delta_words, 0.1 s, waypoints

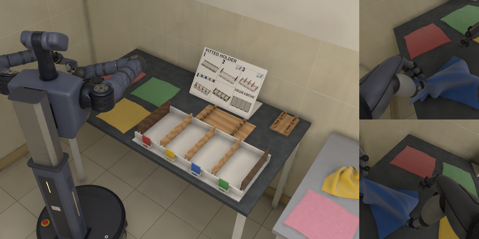R -485 1237 1702, -22 95 22, 63 -3 77, 83, tips 15 -2 124, 24 96 126, 6 96 126, -10 40 66, -22 39 59. L -610 1234 1802, 24 95 -20, -63 0 -77, 0, tips 18 -44 122, 23 -59 125, 6 -56 124, -10 -43 56, -22 -42 51. Base. Camera 1336, 2 66 75, 100 -2 0

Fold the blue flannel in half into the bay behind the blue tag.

R left 4 down 8 away 2 tipnear 1 tipleft 1 open 1t500500500i501500500m500500500r500500500l500500500 L left 3 down 7 away 2 tipaway 1 tipright 1t500487494i499509497m500506497r500500500l501501501 B500500500
